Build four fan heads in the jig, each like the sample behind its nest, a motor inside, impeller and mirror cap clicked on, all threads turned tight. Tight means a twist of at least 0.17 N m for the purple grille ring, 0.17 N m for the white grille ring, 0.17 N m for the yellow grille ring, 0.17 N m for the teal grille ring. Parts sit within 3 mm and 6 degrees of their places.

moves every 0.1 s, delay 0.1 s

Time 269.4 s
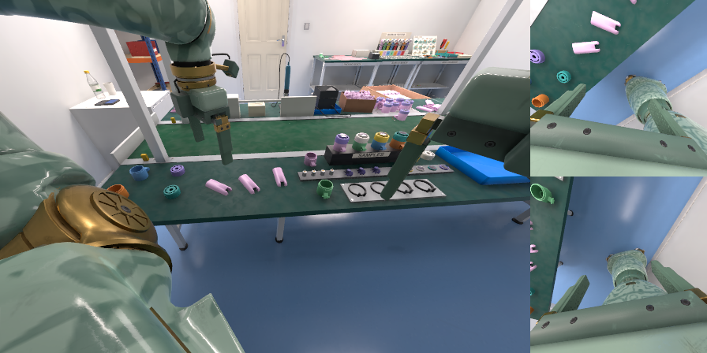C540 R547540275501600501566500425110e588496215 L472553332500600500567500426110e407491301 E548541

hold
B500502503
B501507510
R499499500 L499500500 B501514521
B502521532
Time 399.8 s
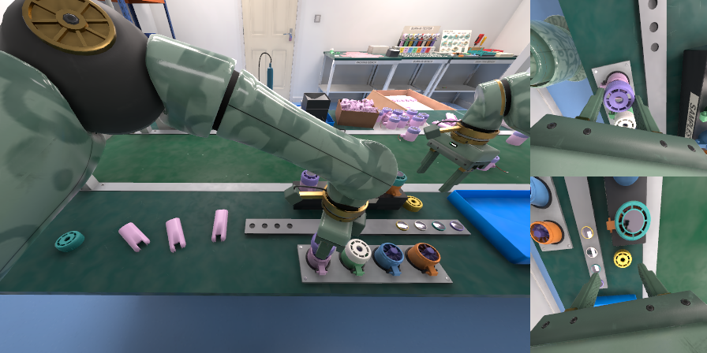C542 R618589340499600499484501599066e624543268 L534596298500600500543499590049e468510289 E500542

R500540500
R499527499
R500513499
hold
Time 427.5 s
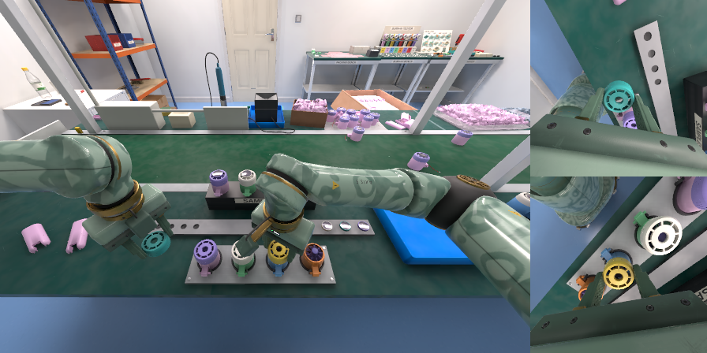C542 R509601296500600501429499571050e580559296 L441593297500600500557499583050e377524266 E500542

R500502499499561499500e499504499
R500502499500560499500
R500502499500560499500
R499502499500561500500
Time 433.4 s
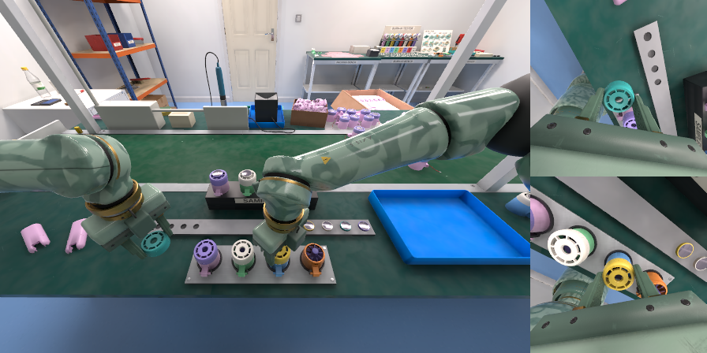C542 R508602296500600500584500555050e577523297 L441593297500600501556499583050e377524266 E500542

R500502499500561499500
R501502499500561499500
R501502499500561499500
R501502499500560499500
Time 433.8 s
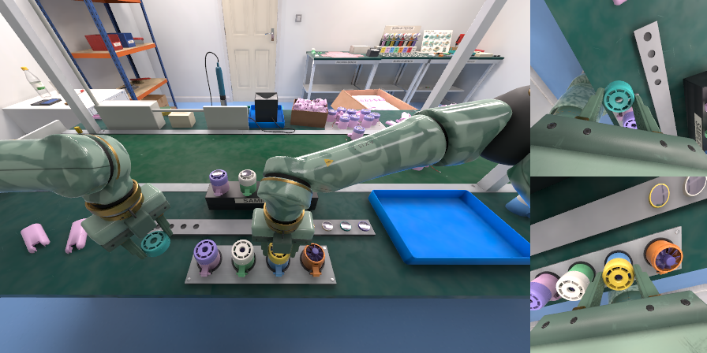C542 R508602296499600500596501473050e578527297 L441593296500600500557499583050e377524266 E500542

R501502499499561499500e504518502
R501502499499561499500
R501502499499561499500
R500502499500561499500
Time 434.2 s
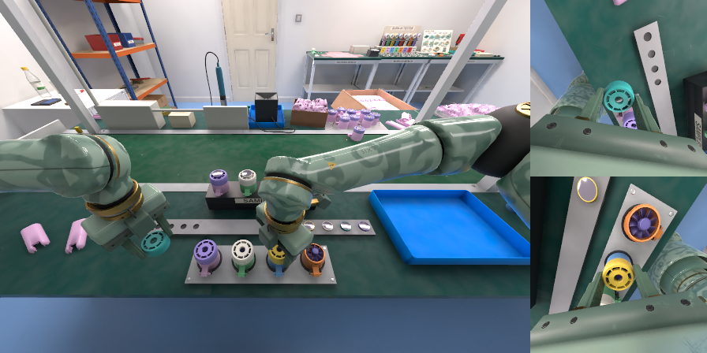C542 R508602296499600500542501409050e580533298 L441593296500600500556499583050e377524265 E500542

R500502499500561499500
R501502499499560499500
R501502499499561499500
R500502499499561499500
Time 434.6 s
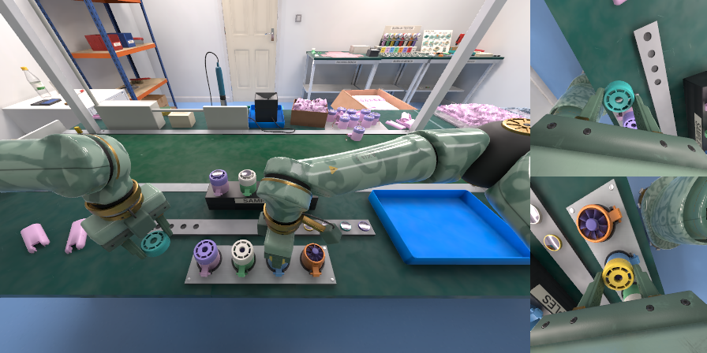C542 R508602296500600501449501414050e581538298 L441593296500600500557499583050e377524265 E500542

R500502499499561499500
R500502499500560500500
R500502499500560500500e502522498
R500502499500561500500
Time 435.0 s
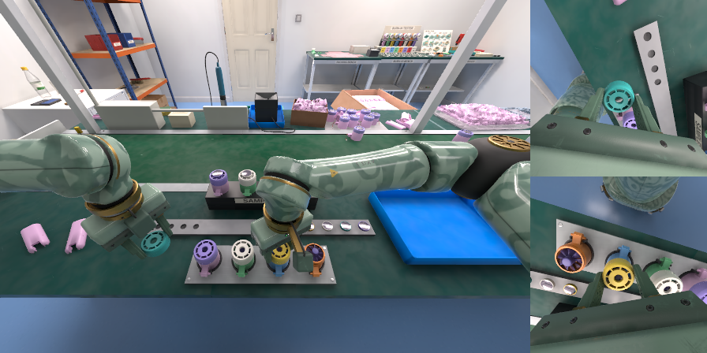C542 R509602296500600501402500482050e581545298 L441593297500600501556499583050e377524266 E500542

R500502499499561500500
R500501499499561500500
R500501499500561499500
R500501499500560499500
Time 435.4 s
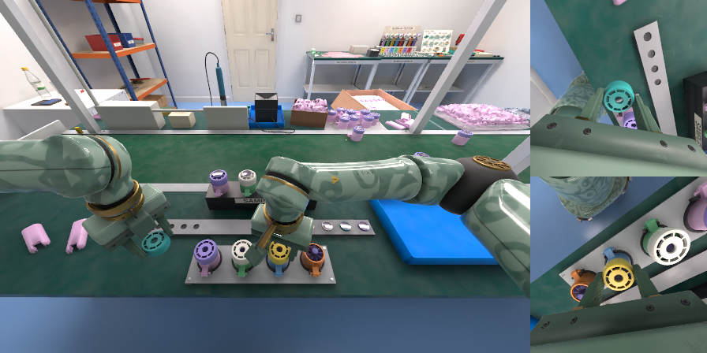C542 R509602296500600500416500555050e581553297 L441593297500600500557499583050e377524266 E500542

R500501499500560500500
R500501499500561500500
R499501499500560499500
R499501499500560499500e494523495
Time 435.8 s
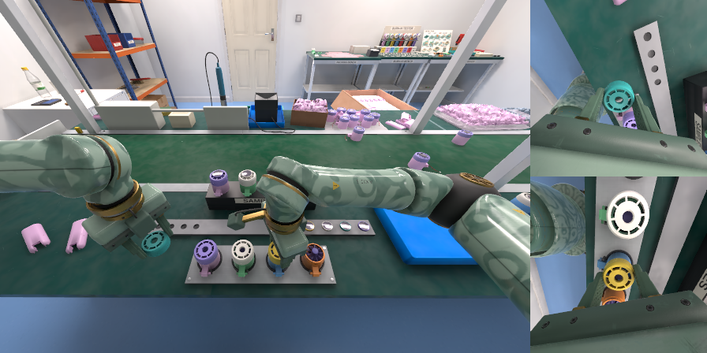C542 R509603296500600500486500599050e580561296 L441593297500600500557499583050e377524266 E500542

R500501499500560500500
R500501499500557500500
R500501499500537500500
hold
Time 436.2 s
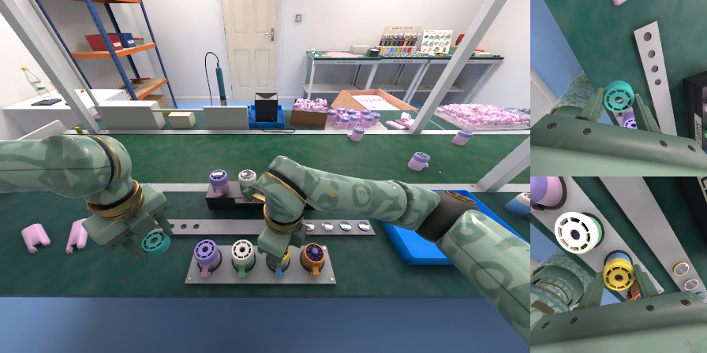C542 R509603296500600500564500577050e578568294 L441593297500600500556499583050e377524266 E500542

hold
R500501499499502500500
R500501499499502500504
R500500499500502500510
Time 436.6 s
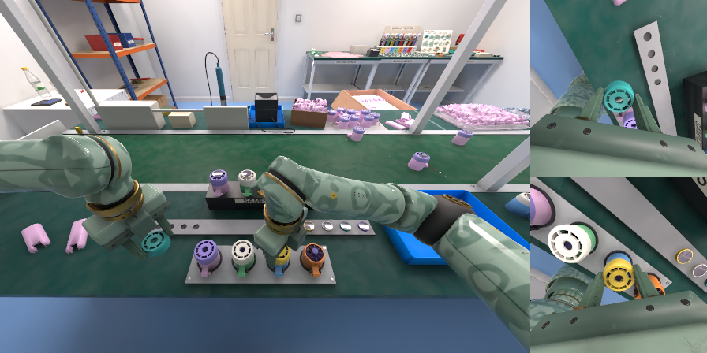C542 R509603296500600500565500576050e578569294 L441593297500600501556499583050e377524266 E500542

hold
hold
hold
R500498500
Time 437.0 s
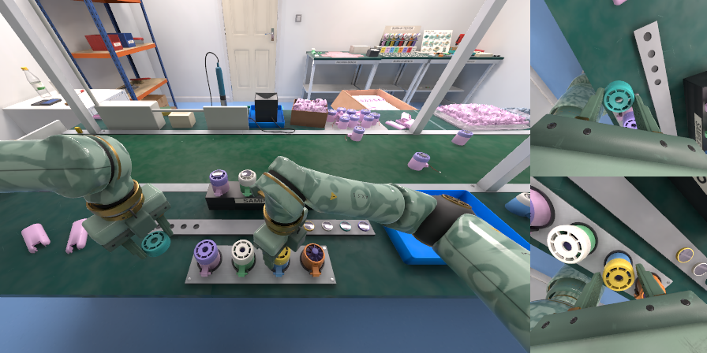C542 R509603296500600500566500575060e578569294 L441593297500600500557499583050e377524266 E500542

R500490500
R500479500500499500500
R501465500500497500500
R504458501500491500500
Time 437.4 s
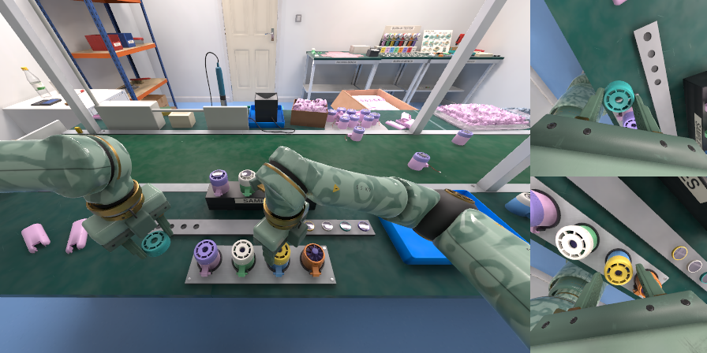C542 R509595296500600500565500576060e578563296 L441593297500600500556499583050e377524266 E500542

R513466504499473500500
R523481506499456500494
R528494508500446500500
R529500508500444501494e534477491
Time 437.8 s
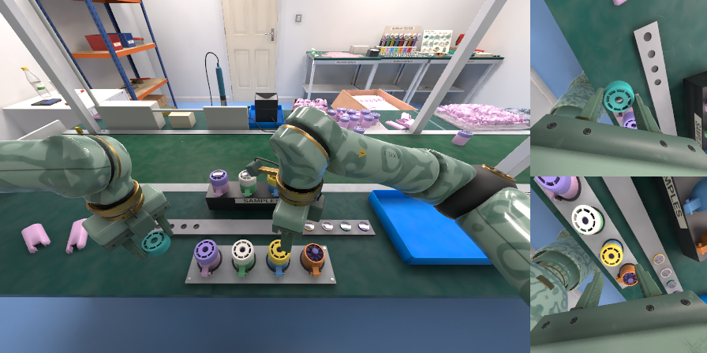C542 R517585299500600500516500599054e586551296 L441593297500600500557499583050e377524266 E500542

R528502507500444501500
R528503507500444500494
R528503508500443500500
R528503508500443500500
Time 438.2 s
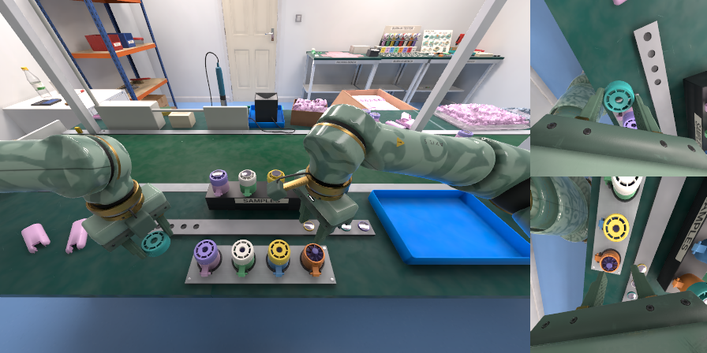C542 R528587302500600500440500580043e599543291 L441593297500600500556499583050e377524266 E500542

R527502508500444501500
R528502507500444501500 L502499499
R528503507500444500500 L510499499
R528503508500443500500 L521499499500499500500
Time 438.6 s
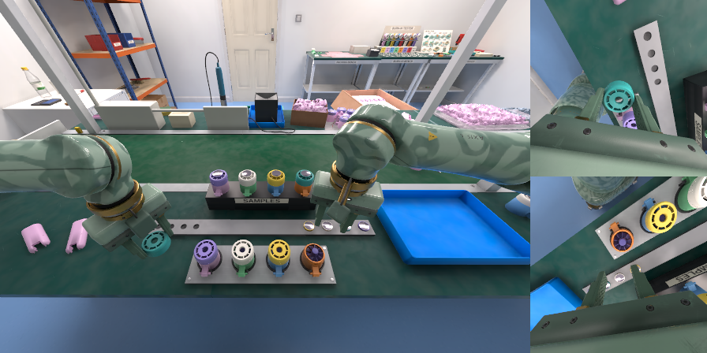C542 R540588305500600500401500512043e609538284 L443593297500600501556499583050e378523267 E500542

R528503509500443501500 L536499500499498500500
R528503508500444501500 L547499500499497500500
R528503507500444501500 L554498499500497500500
R527502507501443501500 L556498499501497499500
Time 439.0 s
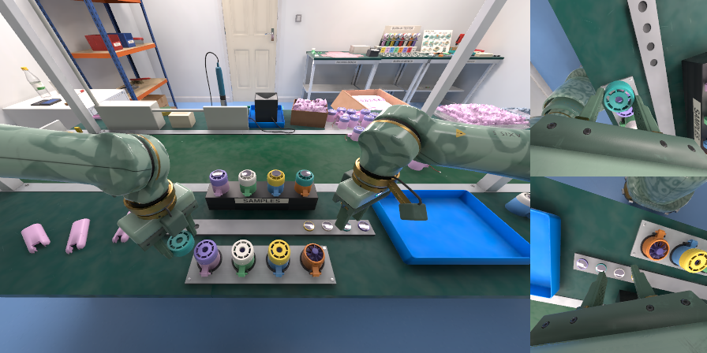C542 R551589309500600500423500436043e617534277 L461593296499600500553501585050e393518281 E500542

R527502508501443501500 L557498499501497499500
R528503508501444500500 L557499499500497499500
R528503508500444500500 L558499499500497499500e566468513
R528502507500443500500 L558498500500497499500e569466505
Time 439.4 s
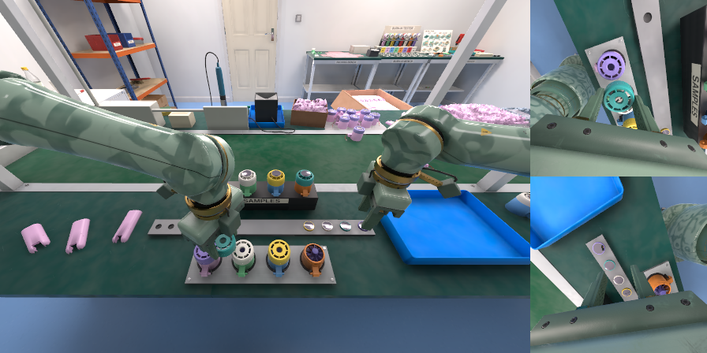C542 R563591312500600500494500400043e622532270 L485593296500600500550501587050e418510291 E500542

R528502507500443501500 L557497500500497499500e565476501
R527504508500443501500 L557498499500497499500e561489500
R527503509501444500500 L557498500501497499500e559494497
R527502507501444500500 L557498500501497499500e556499495
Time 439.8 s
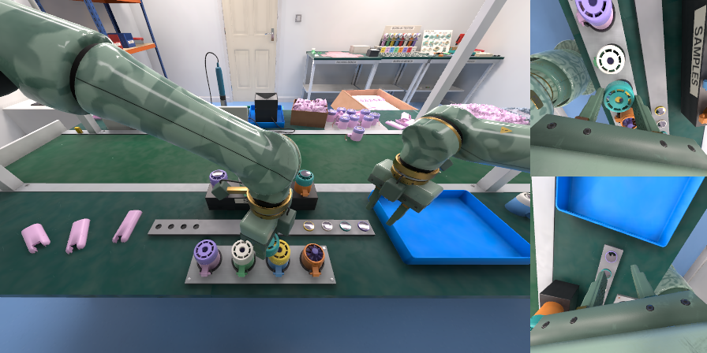C542 R576592316500600500575500434043e626531265 L511592296500600500546500589050e445503290 E500542

R527502507500445500500 L556498500501497499500e553503493
R525502507500449500500 L551499500500497499500e547506492
R519502505500460500500 L535505500
R512500503501473500500 L519510500500499499500
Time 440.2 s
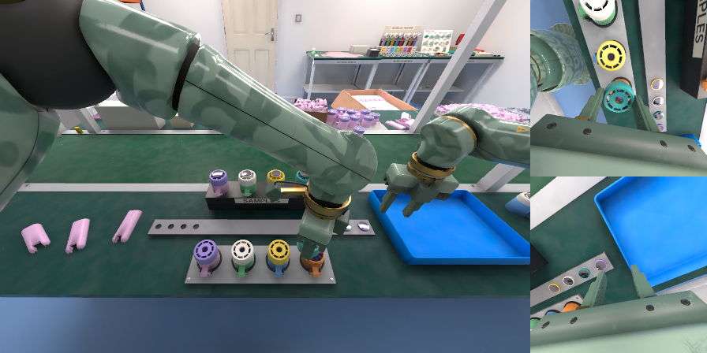C542 R584593319500600500599500488043e628530261 L528593296500600499543501590050e463505288 E500542

R505500501500486500500 L507509500
hold
R500499500
hold
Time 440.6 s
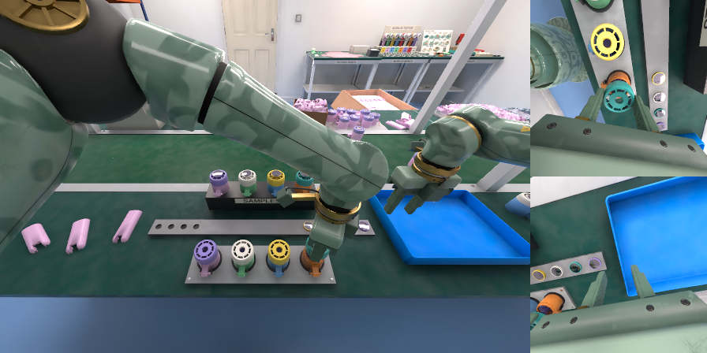C542 R586594319500600499600500500043e628530261 L530595296500600500543500590050e466507288 E500542

hold
hold
R500500499
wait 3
L499509500
L498517500
L498519500
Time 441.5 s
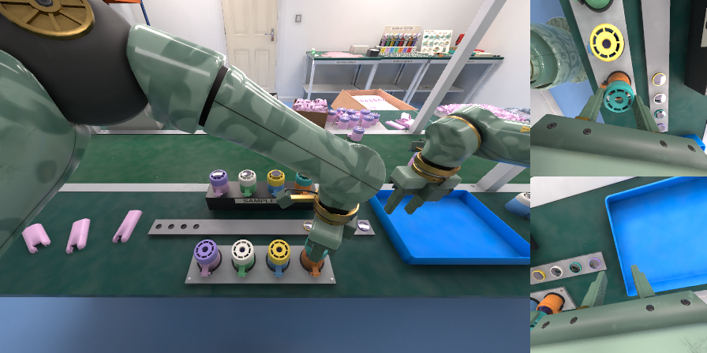C542 R586594319500600499600500500043e628530261 L530599296500600499543500590050e466509289 E500542

L499514499
L500508499
L499505499500504500500
L499505500500523500500
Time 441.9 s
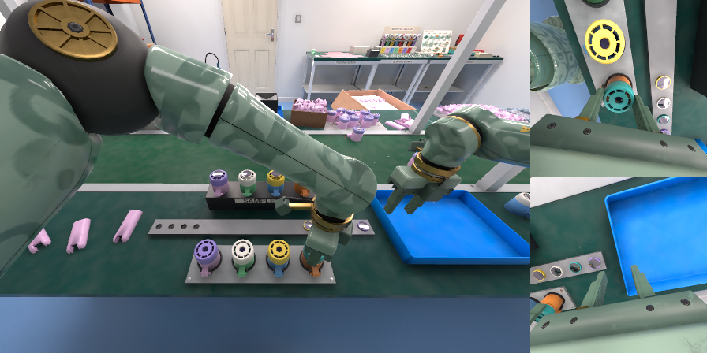C542 R586594319500600500600500500043e628530261 L530602296501600500544500590050e467511290 E500542

L499505500500545500500
L499505500500558500500
L499504500500560500500
L499504500500561500500
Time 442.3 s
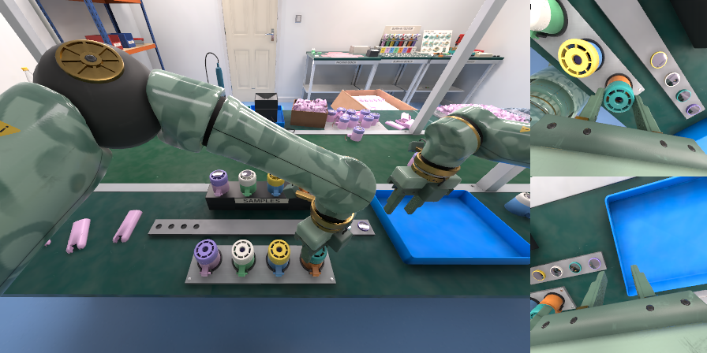C542 R586594319500600499600500500043e628530261 L530602296500600500592500538050e463519294 E500542

L499504500500561500500
L500504500500561500500
L500504500500561500500
L500504500500561500500
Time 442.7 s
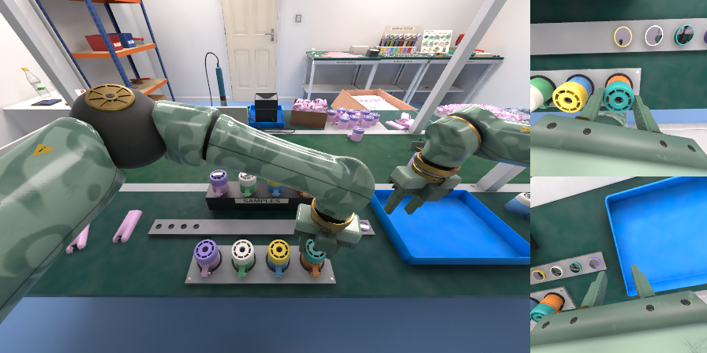C542 R586594319500600499600500500043e628530261 L530602296500600500589500454050e460528298 E500542

L500504500500560500500
L500504500500560500500
L500503500500561500500
L500503500500561500500
